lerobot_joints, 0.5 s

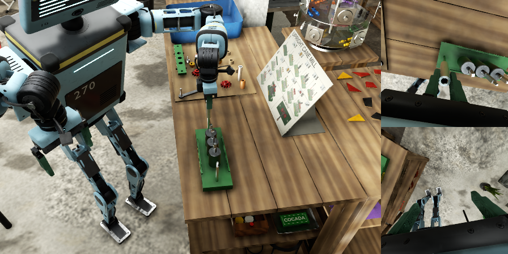R joints -1 136 33 110 132 -80 38, 408 -303 389, 0 0 -100, 0 -100 0, 110. L joints 104 54 -85 115 -93 93 104, 437 255 192, 0 1 -100, 69 -72 0, 21. Torso joints 466. Base. Camera 999 -503 1012, -47 53 -71, 78 63 -4
{"right_j1.pos": -1.2, "right_j2.pos": 135.8, "right_j3.pos": 32.5, "right_j4.pos": 110.1, "right_j5.pos": 131.7, "right_j6.pos": -80.1, "right_j7.pos": 37.7, "right_grip.pos": 100, "left_j1.pos": 103.9, "left_j2.pos": 54.5, "left_j3.pos": -84.7, "left_j4.pos": 115.1, "left_j5.pos": -92.5, "left_j6.pos": 92.7, "left_j7.pos": 104.3, "left_grip.pos": 19, "t1.pos": 465.7, "forward.pos": 0.0, "left.pos": 0.0, "turn_left.pos": 0.0}

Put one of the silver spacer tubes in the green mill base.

{"right_j1.pos": -1.0, "right_j2.pos": 135.8, "right_j3.pos": 32.6, "right_j4.pos": 110.1, "right_j5.pos": 131.7, "right_j6.pos": -80.2, "right_j7.pos": 37.7, "right_grip.pos": 100, "left_j1.pos": 98.0, "left_j2.pos": 53.8, "left_j3.pos": -90.0, "left_j4.pos": 113.6, "left_j5.pos": -99.9, "left_j6.pos": 84.8, "left_j7.pos": 104.0, "left_grip.pos": 0, "t1.pos": 465.2, "forward.pos": 0.0, "left.pos": -0.1, "turn_left.pos": 0.0}
